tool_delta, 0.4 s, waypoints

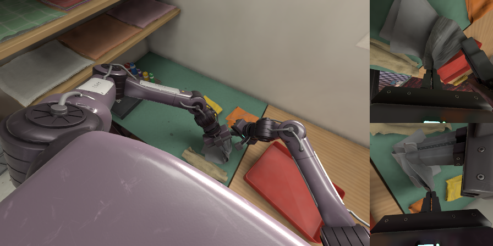R 231 643 322, -23 89 40, -70 -44 56, 2. L 185 649 237, 52 77 -36, 85 -46 25, 3. Base. Head 35 59. Camera 762, 0 86 51, 100 0 0

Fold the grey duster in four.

R486460477503502500498 L476535527504504500498 B500500500
